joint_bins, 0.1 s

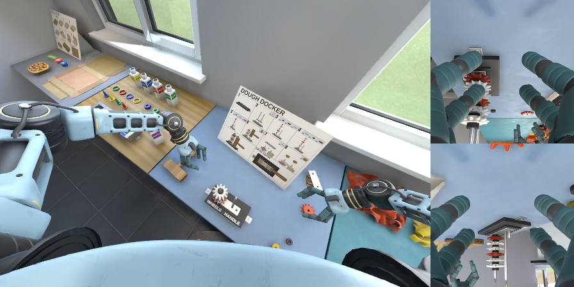R joints 52 91 -102 102 -46 46 -27, 280 -342 79, -1 63 -78, -100 -2 0, 58, tips 18 -37 131, 19 37 131, -19 37 131, -19 -37 131. L joints 84 39 -114 93 -70 54 11, 423 99 121, -21 -37 -91, 86 -50 1, 35, tips 18 25 132, 19 -26 131, -19 -26 131, -19 26 131. Torso joints 815. Base. Camera 124 3 704, 56 4 -83, 6 -100 0

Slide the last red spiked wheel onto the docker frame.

125 128 126 123 136 123 124 132 128 128 128 128 128 128 128 128 128 128 128 128 128 128 128 128 128 128 128 80 128 128 128 128 128 128 128 128 128 128 128 128 128 128 128 128
